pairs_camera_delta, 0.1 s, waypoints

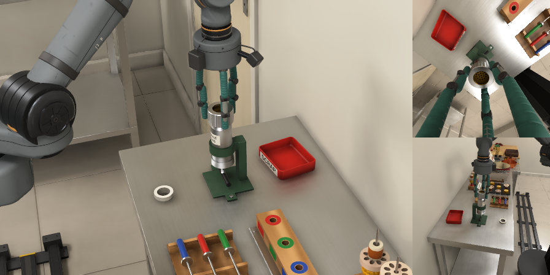R 32 -52 1543, 5 82 57, 24 54 -80, 56. Camera 1031, -5 -82 -57

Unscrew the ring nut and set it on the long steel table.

position x=-1 y=-10 z=-7 rotation rx=+0.0 ry=+0.1 rz=+0.2 grip=-9
